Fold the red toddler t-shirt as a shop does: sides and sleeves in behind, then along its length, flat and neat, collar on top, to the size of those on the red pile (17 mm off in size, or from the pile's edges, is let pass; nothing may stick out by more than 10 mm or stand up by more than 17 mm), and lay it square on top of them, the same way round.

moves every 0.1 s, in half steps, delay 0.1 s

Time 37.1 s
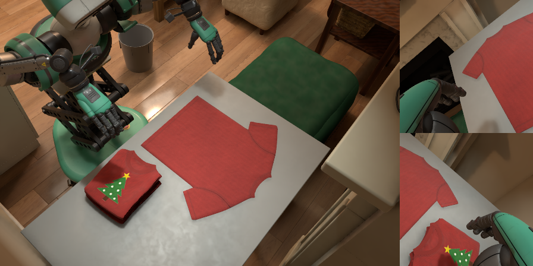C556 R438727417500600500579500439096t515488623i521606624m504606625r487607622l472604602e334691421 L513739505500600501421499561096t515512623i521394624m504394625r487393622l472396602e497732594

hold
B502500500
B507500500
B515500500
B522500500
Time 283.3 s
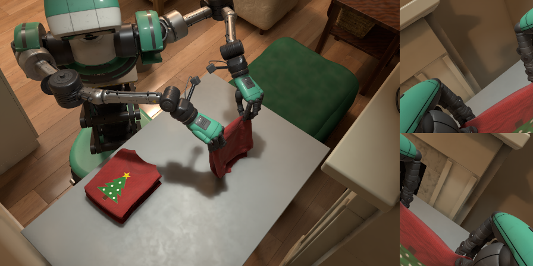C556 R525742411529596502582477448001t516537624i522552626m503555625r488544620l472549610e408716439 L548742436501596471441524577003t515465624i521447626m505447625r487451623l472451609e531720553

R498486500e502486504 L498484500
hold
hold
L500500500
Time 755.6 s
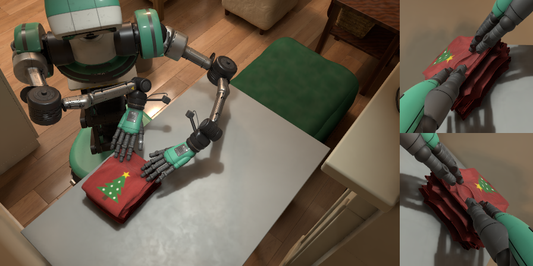C556 R453785431494597476477475406030t556604574i527644597m504653602r482645597l460623585e392723425 L484785408478597489586525545029t556396574i527356596m504347602r482355597l460378585e533758502

Rm500495505
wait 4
Rr500499501 Lm501501502
hold
hold
R502502502 L502502502500500498500
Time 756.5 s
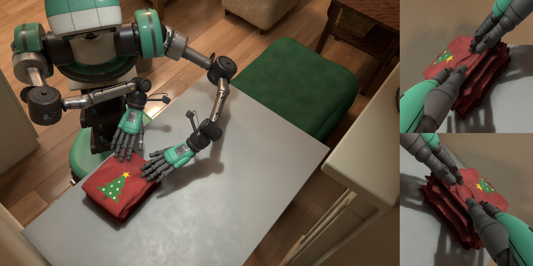C556 R453785431494597476477475406030t556604574i527644597m504653602r482645598l460623585e392723425 L485785408478597489586525545030t556396574i527356596m505346602r482355597l460378585e533758502

R502502504 L504502502m500501501
R502502504 L504502504
R502502504 L504502504
R505502506 L504502504m501503502
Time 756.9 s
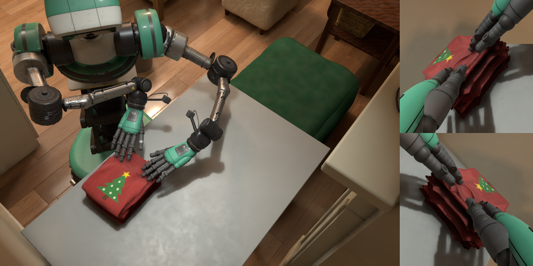C556 R454785432494597476477475406030t556604574i527644597m504653602r482645598l460623585e393723426 L485785409478597488586525545030t556396574i527356596m504345601r482355597l460378585e534758503

Rm501495505 L504502504500502498500
R504502504
R502502504 L502502504m501503503
hold
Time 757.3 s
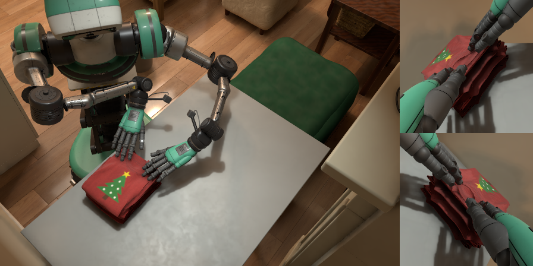C556 R454785432494597476477475406030t556604574i527644597m504653602r482645598l460623585e394723426 L486786409479597488586524544030t556396574i527356596m504346600r482355597l460378585e534758503

Rm502495505 Lm501503504
hold
Lm501504505
hold
Lm501504505
hold
Lm501504505
Rm501496505
Lm501505505
L500502500502500498500
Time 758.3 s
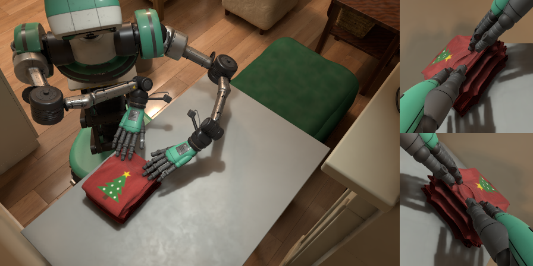C556 R454785433494597476477475406030t556604574i527644597m505653602r482645597l460623585e394723426 L486785410478597488586525544030t556396574i527356596m504346601r482355597l460378585e534758504

Lm501505505
hold
R502500500 L502498502
R502492500 L502488502m501505506
R500484500e494484499 L500478500
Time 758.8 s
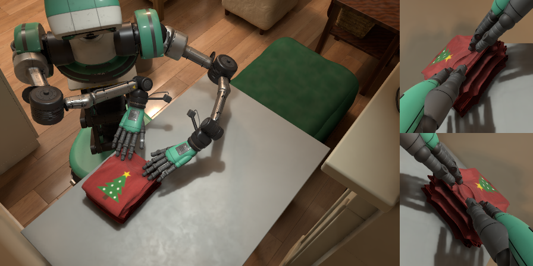C556 R455785433494597476477475406030t556604574i527644597m504653602r482645597l460623585e394723426 L486785410479597488586524544030t556396574i527356596m504347602r482355597l460378585e534758504

R500478498e492476499 L498470500
R500476500m500498502r500500499e494478501 L498464500m500501502
R500474500m500501499r500501499e494480501 L500462500m500498498
R498474500m499503496e494480501 L500462500m499497496
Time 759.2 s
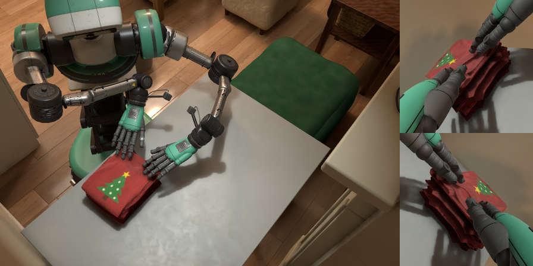C556 R455780433494597477477476406028t556604574i527644597m505649606r482644598l460623585e393719426 L486779410479597489586523544028t556396574i527356596m505350606r482355597l460378585e534756502

R500472500m499504496e494480501 L500466500m499496495
R500470500e494476503 L500468502502500498500m499496496
R500468500502498498500e490478501 L502468504
R498468500e488482499 L507466505502500498500m500498497
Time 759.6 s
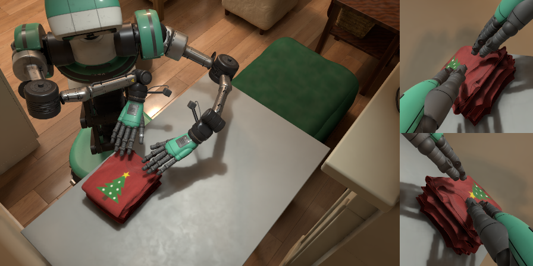C556 R455775432494597477477476406030t556604574i527644597m504654602r482645597l460623585e392714427 L486772410480597489587522544029t556396574i527356596m504347603r482355597l460378585e535754501

R496468502504496500500m500500499e488484499 L513466509502500496500m500498497
R496468502506496499500 L517466510504500496500m500500499
R496466504506496499500m500500499 L520466516504500496500
R495466507506496499500e484468504 L524468518504500496500
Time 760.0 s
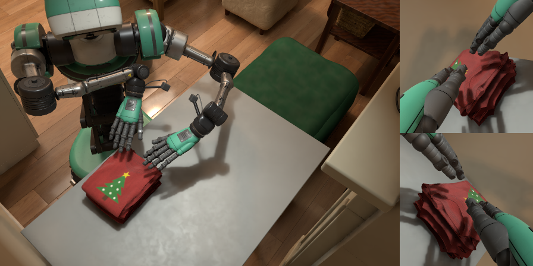C556 R454768433496598480480480404030t556604574i527644597m504653602r482645597l460623585e389711426 L489765412483598491587519545030t556396574i527356596m504346601r482355597l460378585e536751501

R493466509506496499500e485454510 L528470521502500496500
R491468511504496500500e481446514 L533472525502500496500
R491466513504496498500m500500501e482448516 L537472526502498496500
R489472513506496499500e481458514 L537478526504500496500
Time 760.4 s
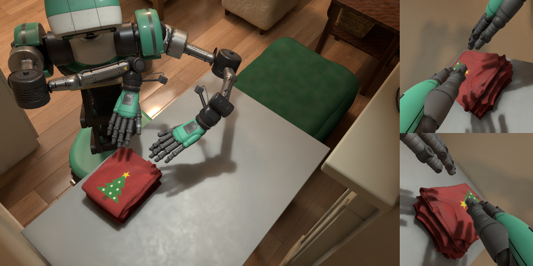C556 R453761435497599483482483403030t556604574i527644597m504653601r482645597l460623585e385701429 L495759416486599492588516545029t556396574i527356596m504347602r482355597l460378585e537747504

R491470511506496499500e480454518 L539478526504500496500
R491472511504496500500e482454520 L539480526
R491474513504498500500e484462518 L539484528502500498500
R492476515504498500500e483470514 L537486528502500496500
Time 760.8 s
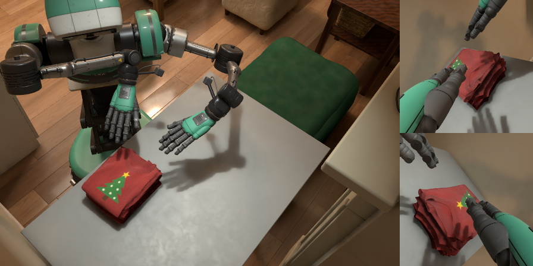C556 R451756437498599486485486402030t556604574i527644597m504653602r482645597l460623585e381692432 L503755421488599494588514546029t556396574i527356596m504347602r482355597l460378585e539744509

R490480515504496500500e483476512 L537492526
R491478513504496500500e483476512 L537490526502500496500
R491478511504498500500e485478512 L537492526504500498500
R491482511504498500500e487480511 L533494525
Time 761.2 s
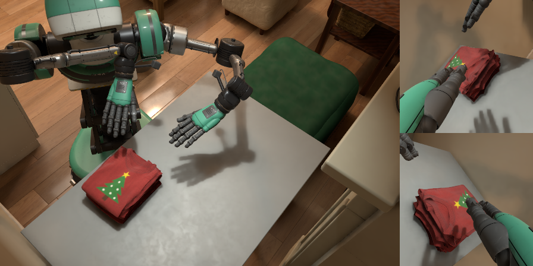C556 R449751440499599489487489401030t556604574i527644597m504653602r482645597l460623585e378688435 L511753427490599495588511546029t556396574i527356596m504347602r482355597l460378585e540741514

R495490509 L522498514502500498500
L509498505
L500500500
hold
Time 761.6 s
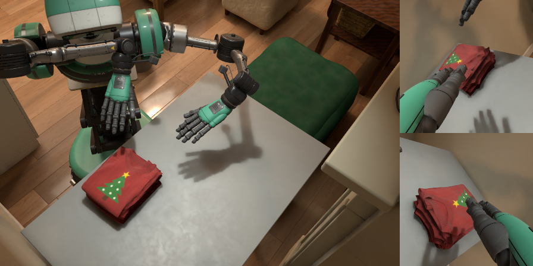C556 R448749442499600491488491401030t556604574i527644597m504653602r482645597l460623585e377686436 L515753430491600496588510546029t556396574i527356596m504347602r482355597l460378585e540740515

Li500501501
Lt512510506i499506507m500503503
Lt523536523i497514515m500514513r501507507l501501502
Lt512565540i495528523m500528519r503512512l503503505
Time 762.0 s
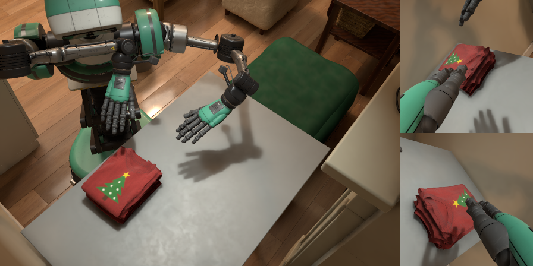C556 R448749442499600491488491401030t556604574i527644597m504653602r482645597l460623585e377686436 L515753430491600496588510546032t562401578i526360601m504349604r482355598l460378585e540740515

Lt475586544i495530520m500537518r504528520l507510511
Lt444582529i497521512m500532511l510517515
Lt450549511i499510504r502520510l508513511
Lt472527498r501513504
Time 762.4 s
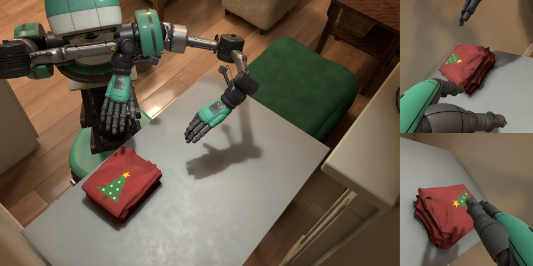C556 R448749442499600491488491401030t556604574i527644597m504653602r482645597l460623585e377686436 L515753430491600496588510546090t537495626i521391623m504390625r486383618l469390598e540740515

Lt491511497i500502501l502503502
Lt493506498
hold
Rt505497502i499497503m500499500
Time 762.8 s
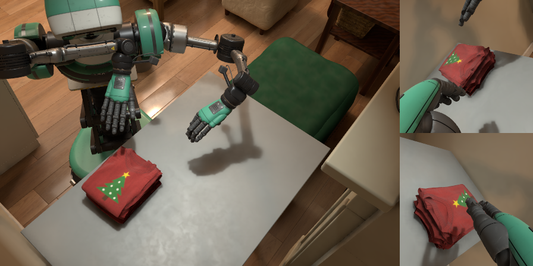C556 R448749442499600491488491401030t556604574i527644597m504653602r482645597l460623585e377686436 L515753429491600496588510546096t518512623i521394624m504393625r487393621l472397603e540740515

Rt521476515i498488512m500493506r501496504l500500501
Rt519447533i496480518m500478516r502486513l502498503
Rt492420546i496472521m500465520r504477518l506492509
Rt447410535i496474516m500468515r504471518l510485515
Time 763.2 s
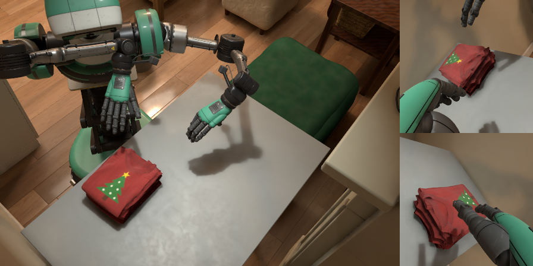C556 R448749442499600491488491401057t575555606i523624615m504631618r485632610l463620589e377686436 L515753429491600496588510546096t515512623i521394624m504393625r487393621l473397603e540740515

Rt443435517m500479507r503482510l510483515
Rt464464501m500487502r501485506l506490508
Rt488485497i500497501
Rt493499500i500498501m500495500r500493502l501499501 Lt500495501i500501500m500502500r500502500l499502501
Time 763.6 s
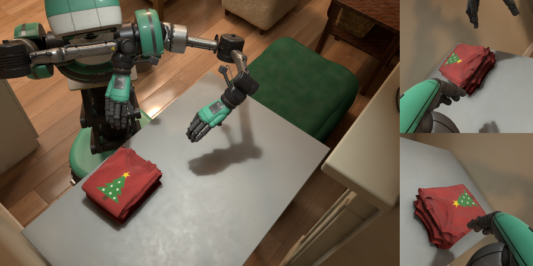C556 R448749442499600491488491401096t521490624i521606624m504607625r487609621l472604603e377686436 L515753429491600496588510546096t515512623i521394624m504393625r487393621l473397603e540740515

R498500498500504498500t494509500i500493501m500492500r500492500l501496502 L493500491502496502500t500489501i500506501m500507500r500508500l499506503
R496500496500508496500t496515501i500488501m500488500r500488500l500492504 L486500479504492502500t500484501i500511501m500512500r500513500l500509505
R494500497500510496500t499512500i500486501m500488500r500488500l500492504 L479500470504490502500t499486501i500514501m500511500r500513500l500511504
R494500497500512496500t500511500i500488500m499488500r500488500 L476500466504490502500t499487500i500512500m500512500r500513500l500511502
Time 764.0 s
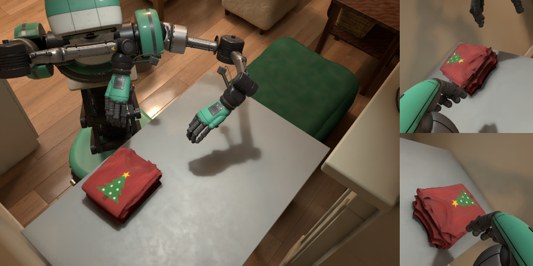C556 R448750441501600490484491402081t515501625i521596625m505597625r487598621l472598606e377686435 L513753427491600497587509549080t516499624i521404625m504403625r487404621l472406607e540742512

R493502495499512494500t500511500i500488500m499488500r500488500l500493503 L474500467504488502500t500487500i500511500m500512500r500513500l500510501
R493502495499512494500t500511500i500489500m500488500r500488500l500490502 L474502467506488503500t500488500i500511500m500512500r500513500l500512500
R493502493499514494500t500510500i500488500m500488500r500488500l500489502 L474502467506488503500t500489500i500512500m500512500r500512500l500512500
R491504493500514496500t500509500i500488500m500488500r500488500l500489500 L474504465506486501500t500491500i500512500m500512500r500512500l500510500
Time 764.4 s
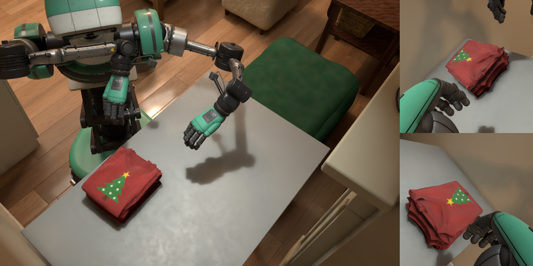C556 R447750440504599490474491404050t515515625i521579626m504580625r487581622l472585609e376686435 L507753419489599501582508557047t515482625i521421626m504419626r487422621l472424609e538744504

R491506491499514494500t500509500i500489500m500488500r500488500l500489500e494496503 L474502465504486502500t500493500i500511500m500512500r500505500l500505500
R489506491499514494500t500508500i500494500m500495500r500495500l500489500e491490507 L474504463506486503500t501496499i500504499m500502499r500504500l500501500
R489506489501516494500t500503500i500497500m500496500r500496500l500495500e491488509 L472504463506484503500t500501500i500501500m500501500r500500501l500501500
R487508487501518494500t500500499i500498500m500499500l500496500e491488507 L472506461506484503500t500499500i500501500m500501500r500503500
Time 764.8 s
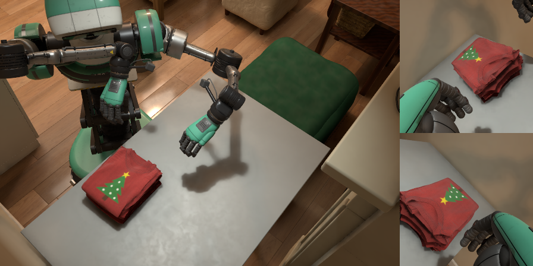C556 R445752438507599489464493407030t515524625i521569626m504570625r487571622l472573609e375685436 L502754412487599505575507566032t515476624i521429625m504427625r487428621l472428609e536746497

R486510485499518492500t500506498i500496499m500497499e490490505 L472508461506484501500t501486497i500509499m500506499
R484512486499518492500t500501500i500499500m501500500 L472508463508482503500t500498500i500502500m500503500
R484512484499518492500t500506499i500498499m500499499 L472510463508482503500
R484512484499518494500t501509498i500496499m500498500 L472510463508482503500m500500501
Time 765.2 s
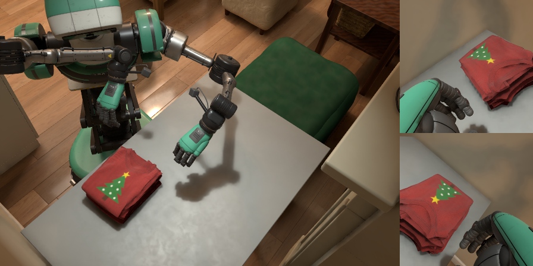C556 R442754435511599488452495413026t515527624i521566625m504569625r487569622l472571609e373684436 L496756404484598509566504575025t515472624i521433625m504431625r487431621l472429609e533746490

R484514484499518494500t500498500i500502500m500500501 L472512463508482503500i500499500
R484516484499518492500 L474512465506482503500
R484516482499518492500t499493502 L476514466506484503500
R484516482501516494500 L477514470506484501500
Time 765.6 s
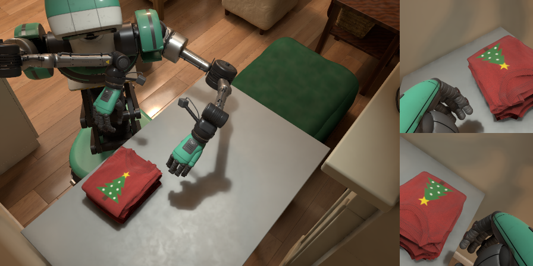C556 R439757431515598486441497420027t515526624i521568625m504568626r487569622l472571609e371686434 L491759396481597512557501582028t515474624i521432625m504431626r487431621l472429609e530747484

R484518482501514494500 L477514472506484501500
R484518484499512494500 L479512472506486501500
R484522482500508496500 L479516474504490502500
R482526478 L479522476
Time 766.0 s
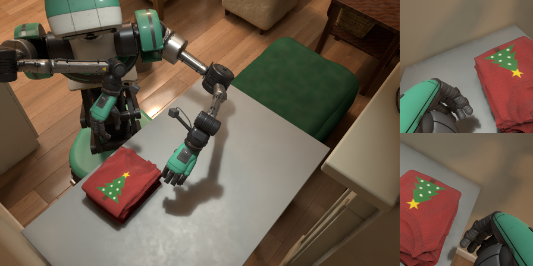C556 R436760428517597485434500425028t515525624i521568625m504568626r487569622l472571609e368688432 L487761391479597514549498587028t515474624i521432625m504431626r487431621l472429609e527748479

R484530478 L480528482
R486532481 L480532486e493506493
R491532487 L485532492
R495530492 L489530495
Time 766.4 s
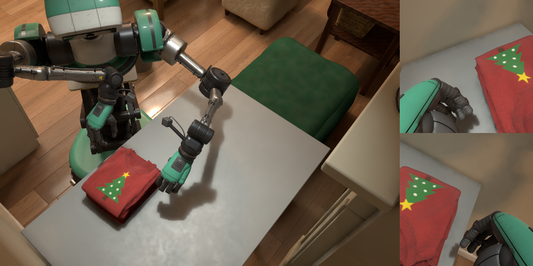C556 R433767423517597485434500425028t515525624i521568625m504568626r487569622l472571609e366691430 L483767388479597515548497588028t515474624i521432625m504431626r487431621l472429609e525749477

R500530496 L490530501
R502530496 L490530503
R504522496e509518491 L494522505
R502510498e506510495
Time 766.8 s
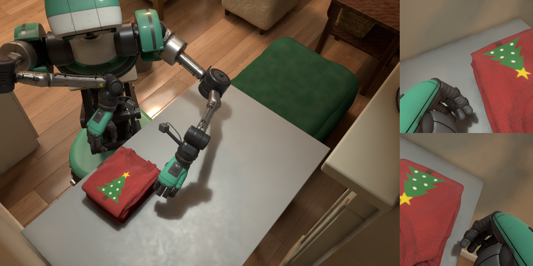C556 R433773422517597485434500425028t515525624i521568625m504568626r487569622l472571609e368694428 L481773388479597514548498588028t515474624i521432625m504431626r487431621l472429609e525752478

Re500506496
hold
hold
R502500500 L498500500
